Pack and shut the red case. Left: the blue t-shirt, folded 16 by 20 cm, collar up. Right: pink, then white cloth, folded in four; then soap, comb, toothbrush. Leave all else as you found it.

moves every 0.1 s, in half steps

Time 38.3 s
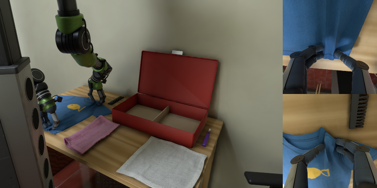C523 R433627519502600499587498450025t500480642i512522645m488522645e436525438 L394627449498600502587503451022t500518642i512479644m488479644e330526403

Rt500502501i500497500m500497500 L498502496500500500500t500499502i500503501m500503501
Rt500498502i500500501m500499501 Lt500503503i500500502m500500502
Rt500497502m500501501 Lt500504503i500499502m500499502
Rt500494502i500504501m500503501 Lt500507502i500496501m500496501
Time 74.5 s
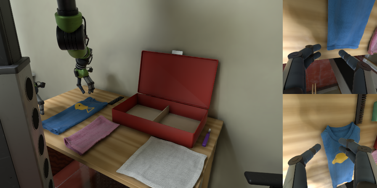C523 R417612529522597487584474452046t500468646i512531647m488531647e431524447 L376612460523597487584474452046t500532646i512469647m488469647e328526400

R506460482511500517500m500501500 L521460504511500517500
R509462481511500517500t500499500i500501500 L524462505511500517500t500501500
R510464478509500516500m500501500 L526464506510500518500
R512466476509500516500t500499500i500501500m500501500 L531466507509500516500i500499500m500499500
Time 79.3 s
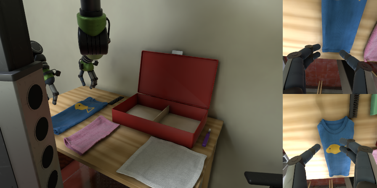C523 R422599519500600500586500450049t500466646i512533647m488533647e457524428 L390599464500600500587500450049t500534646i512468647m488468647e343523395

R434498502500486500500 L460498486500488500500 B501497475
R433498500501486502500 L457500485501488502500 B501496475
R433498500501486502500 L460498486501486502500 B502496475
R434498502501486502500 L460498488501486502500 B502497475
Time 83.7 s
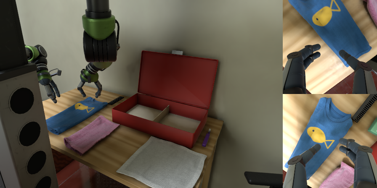C523 R431604496492597521598504521048t500467646i512532647m488532647e467525406 L389604482528596508529499404048t500533646i512468647m488468647e365524413

R506508463511458495500 L518508527511540495500
R505508461511458495500 L518508527509540496500
R504508464511456495500 L519508529509540496500
R503508464511456495500 L519508529509542496500i500501500m500501500
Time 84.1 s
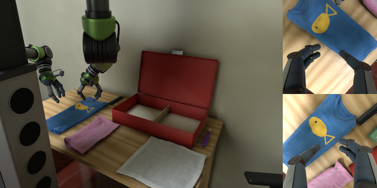C523 R432606489488596526589499546048t500467646i512532647m488532647e468525402 L392606487533594506504505400048t500533646i512468647m488468647e364525419

R501510467511456495500 L519508531511542495500
R502510469513458495500 L520508528511542495500
R501510471513458495500 L520508526511540495500
R499510472511458495500 L518510523511540495500
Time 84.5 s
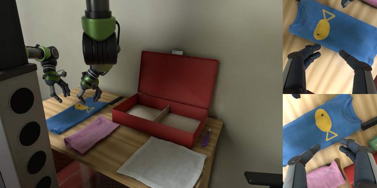C523 R432608485484594529575492566048t500467646i512532647m488532647e468526400 L395608492536593503481511403048t500533646i512468647m488468647e365526426

R497510477511458495500 L515510520510540498500
R497512482509462496500 L515512520508536499500
R495514487506468498500 L515512515504530500500
R492514490502476499500 L516514513501522502500
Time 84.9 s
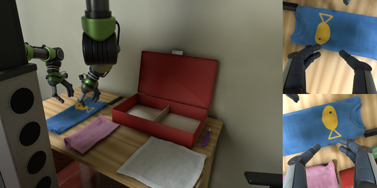C523 R431610482479593530560488579048t500467646i512532647m488532647e468526399 L398610495537593500462515409047t500533646i512468647m488468647e366526432

R487516495497482499500 L518516508497518503500
R486516497497486499500 L519516505496514506500
R488512498497490499500 L514512503497510503500
hold
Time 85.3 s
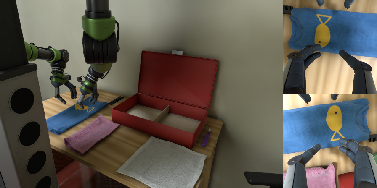C523 R429612482478594527553489584048t500467646i512532647m488532647e468525403 L400612497535594495455512412047t500533646i512468647m488468647e367525437

hold
L501498497
hold
hold
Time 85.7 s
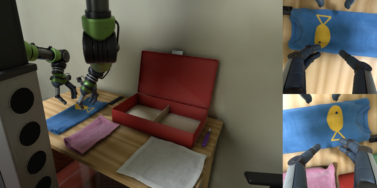C523 R429612482478594527553489584048t500467646i512532647m488532647e467525403 L401612496535594495454512412047t500533646i512468647m488468647e367525438

hold
hold
L502500499
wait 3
R498502496 L500502496
R497506497 L500504496
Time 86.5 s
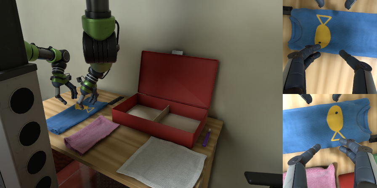C523 R429613481478594527553489584048t500467646i512532647m488532647e467525403 L401613496535594495455512412047t500533646i512468647m488468647e368525438

R495510493500498500500 L501510493498502501500
R492516492499498503500t500499500 L502516490i500499500m500499500
R491520489499496503500 L502520488498504501500
R489524489499496503500i500501500m500501500 L502524488498504501500t500501500
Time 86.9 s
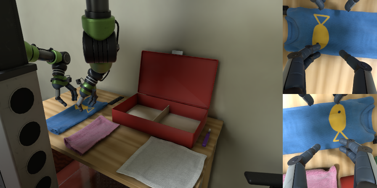C523 R428615480476594526552490585048t500467646i512532647m488532647e467525404 L401615495535594494453511412048t500533646i512468647m488468647e368525438

R490526491499496503500 L502526488496504502500
R491526493499496503500 L502526490496504502500
R493526494 L503526492
R496526495 L501526493498504501500
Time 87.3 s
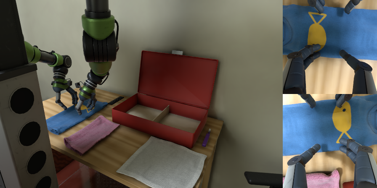C523 R426620479475594525550491586049t500466646i512532647m488533647e466525407 L402620494534594491451509413049t500534646i512468647m488468647e369525441

R497526497500498500500 L502526495
R499526498 L501526497
R499524498 L501522497
R499520498 L501520497
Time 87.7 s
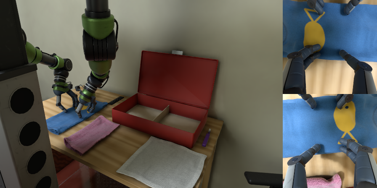C523 R426624479475594524549491586049t500466646i512533647m488533647e466524409 L402624494534594490450509414049t500534646i512468647m488468647e370525444

R500516500 L501516497
R500512500 L502512499
R501510497 L501508497
L499506498
